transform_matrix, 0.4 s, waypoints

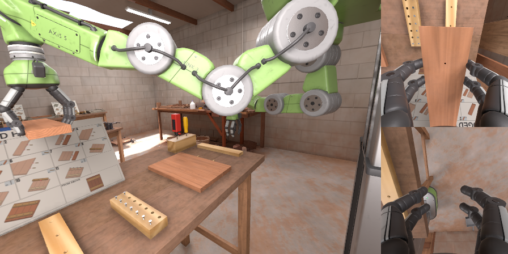R 503 -351 73, 0 0 -100, 0 -100 0, 58, tips 18 -37 146, 18 37 146, -18 37 146, -18 -37 146. L 532 555 297, 0 0 -100, 1 100 0, 68, tips 19 42 146, 18 -41 146, -18 -42 146, -18 42 146. Base. Camera -12 627 364, 65 -73 -21, -75 -66 -6
right matrix: 1.000 0.000 -0.002 0.503 0.000 -1.000 -0.001 -0.351 -0.002 0.001 -1.000 0.073; gripper: 0.058; thumb: 0.018 -0.037 0.146; index: 0.018 0.037 0.146; middle: -0.018 0.037 0.146; ring: -0.018 -0.037 0.146
left matrix: -1.000 0.010 -0.005 0.532 0.010 1.000 0.003 0.555 0.005 0.003 -1.000 0.297; gripper: 0.068; thumb: 0.019 0.042 0.146; index: 0.018 -0.041 0.146; middle: -0.018 -0.042 0.146; ring: -0.018 0.042 0.146
base: 0.000 0.000 0.000

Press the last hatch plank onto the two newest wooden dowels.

right index: 0.018 0.037 0.147
left matrix: -1.000 0.010 0.005 0.584 0.010 1.000 0.001 0.482 -0.005 0.001 -1.000 0.330; gripper: 0.053; thumb: 0.019 0.007 0.137; index: 0.018 0.009 0.128; middle: -0.018 0.009 0.127; ring: -0.018 -0.009 0.127
